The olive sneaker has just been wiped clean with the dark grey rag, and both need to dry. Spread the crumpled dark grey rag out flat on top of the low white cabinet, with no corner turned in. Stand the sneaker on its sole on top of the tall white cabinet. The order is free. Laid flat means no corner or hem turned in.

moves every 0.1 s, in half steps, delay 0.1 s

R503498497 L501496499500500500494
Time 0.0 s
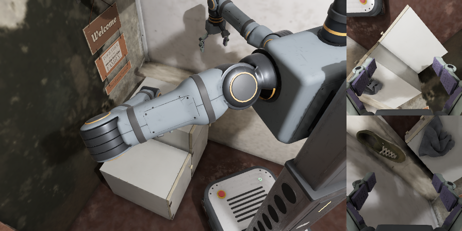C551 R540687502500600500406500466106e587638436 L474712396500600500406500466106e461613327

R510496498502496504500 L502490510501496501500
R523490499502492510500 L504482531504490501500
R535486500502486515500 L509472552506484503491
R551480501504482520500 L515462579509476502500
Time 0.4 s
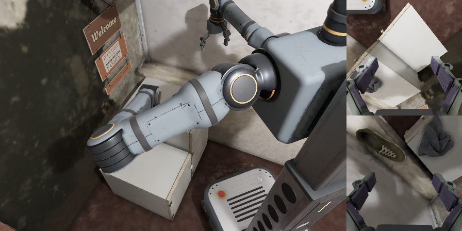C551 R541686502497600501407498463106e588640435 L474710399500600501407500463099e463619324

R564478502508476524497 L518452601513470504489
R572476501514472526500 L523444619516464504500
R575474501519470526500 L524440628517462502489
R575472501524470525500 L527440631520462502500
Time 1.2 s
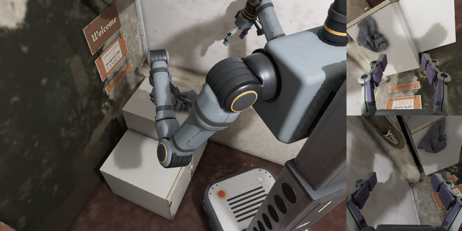C551 R564678503468594515426485435103e606661427 L480693437496598519428510432069e495667349

R584472504525468523500 L548446625521464501492
R582472502526468522500 L555450624516464504500
R584472504528470520500 L560452621510464504494
R582472502529470519500 L566452618501466501500
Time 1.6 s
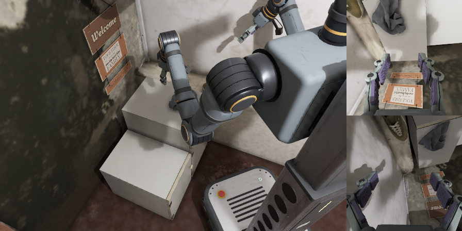C551 R577674504453586521441487421099e626666426 L488685458491596528443518420056e513672372

R585472502529472519497 L570454616496468499494
R578474501528474517500 L573456616490468496500
R569476501526476516500 L574458614486468495495
R548482501519484509500 L574460614481468494500
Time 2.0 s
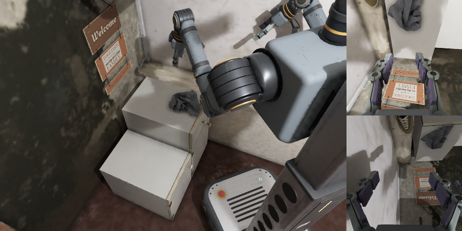C551 R589670504443578526453495412096e653664425 L498679475488596524457517411046e529663394

R527488500512490505500 L573462613478468491496
L568464603479470494500
L559468590482474499500
L542474561489482503500
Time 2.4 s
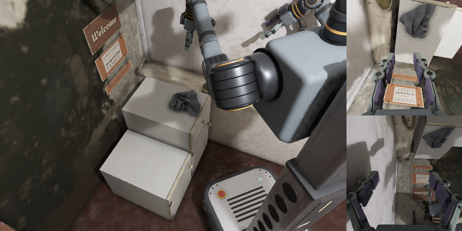C551 R595668505438573528460501408096e667659423 L510673494489599509475506403038e531644414

hold
hold
L499498499
hold
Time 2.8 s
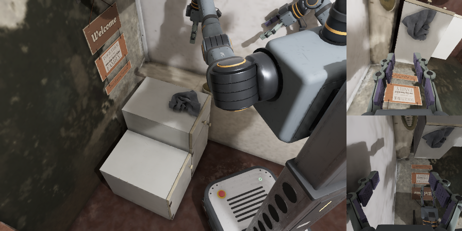C551 R595668505437573528461501408096e667659423 L516670502487599502482500402038e531630421

hold
hold
hold
R500496494 L497496494
hold
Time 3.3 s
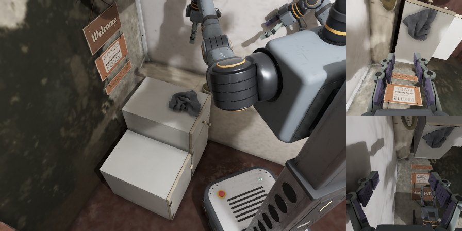C551 R595668505437573528460501408096e667659423 L515670503487599503482501402038e531630421

R498496496 L497496494
hold
hold
hold
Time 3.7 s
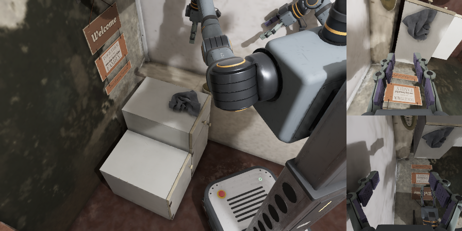C551 R595668504437573528460501408096e667659423 L515670502487599503483501402038e531630421

hold
R500502497e496508502 L500504494e499502501
R500512497e496516502 L500512494e499510501
R500524497e496528502 L500524497e497522503
R500534497e496540502 L500534497e497532503
R500544497e496550502 L500544497e497542503
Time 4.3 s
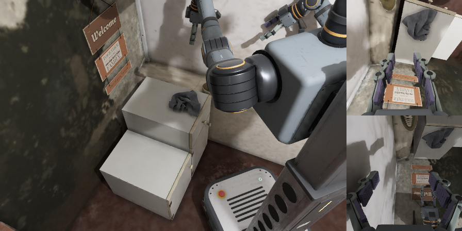C551 R595669504437573528461501408096e667660423 L515671502487599503483501402038e531632421

R500552497e494556500 L498554496e497550500
R500562497e494560497 L498562496e497554500
R500564497e493560496 L498566496e497554500
R500558497e493558499 L500558497e496550502
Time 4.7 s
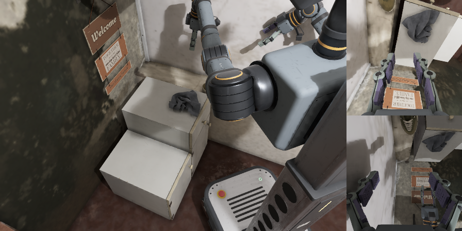C551 R595679504437573528461501408096e667669423 L515681502487599503482501402038e531641421

R499554499e494556500 L500556497e497550503
R497552497e493556502 L500552497e497550503
R497550497e494556503 L498550496e497550503
R500550497e496556502 L498550496e497550503
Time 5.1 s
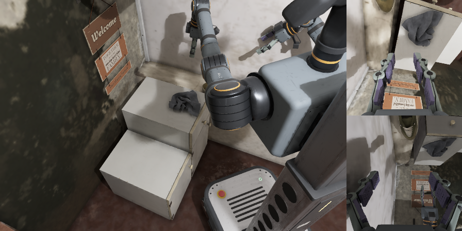C551 R595689504437573528461501408096e667678422 L515691502487599503483501402038e531650421

R500548497e497554503 L498548496e497550503
R500550497e496556502 L500552497e497550503
R500550497e494556503 L500552497e497550503
R499552499e494558503 L500554497e497550503
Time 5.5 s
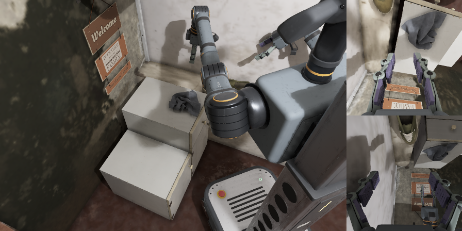C551 R595697504437573528460501408096e667687422 L515699502487599503483501402038e531659421

R499552499e494556503 L500552497e497550503
R500554497e494556500 L500554497e496550502
R500552497e496554502 L500552497e497550503
R500550497e496554502 L498550496e497550503
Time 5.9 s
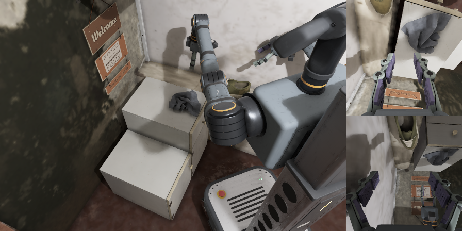C551 R595707504437573528461501408096e667696422 L515709502487599503483501402038e531668421

R499550499e496554502 L498550496e496550502
R499548499e496554502 L498548496e497548503
R500550497e496554502 L500550497e497548503
R500550497e496554502 L499552499e497548503
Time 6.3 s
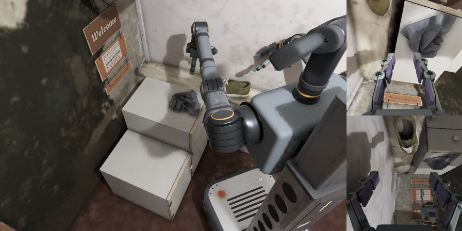C551 R595716504437573528461501408096e667705422 L515718502487599503483501402038e531677421

R500550497e496554502 L500552497e497548503
R499550499e496554502 L500550497e497548503
R499550499e496554502 L500550497e499550501
R500550497e496554502 L500550497e497550503
